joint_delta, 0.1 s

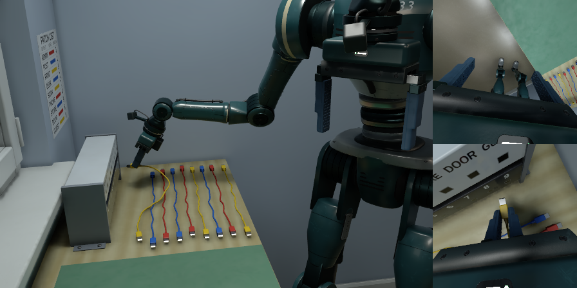R joints -11 28 49 81 23 -66 7, 269 -698 85, 29 -40 -87, -81 -59 0, 14. L joints 106 34 -93 81 102 -97 47, 523 181 426, 0 0 -100, 0 -100 0, 110. Torso joints 484. Base. Camera 1074 430 615, -68 -65 -33, -68 73 -4

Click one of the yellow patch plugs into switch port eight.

R493525485454576534399486 B500500500
